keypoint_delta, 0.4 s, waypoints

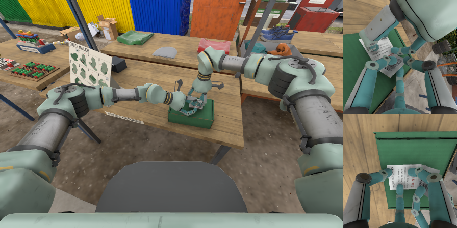R 150 484 500, 0 100 1, -68 1 -73, 41, tips 0 -28 146, 25 14 147, -25 15 146. L 122 464 441, 86 49 16, 51 -85 -15, 18, tips 0 17 147, 15 -8 147, -15 -8 147. Base. Head 0 50. Camera 1378, 0 77 64, 100 0 0

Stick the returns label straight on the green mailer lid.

R500505501504501500498500493t500497501i500500500m500499500 L500501501497503500502496498t500499499i500500500m501500500 B500500500
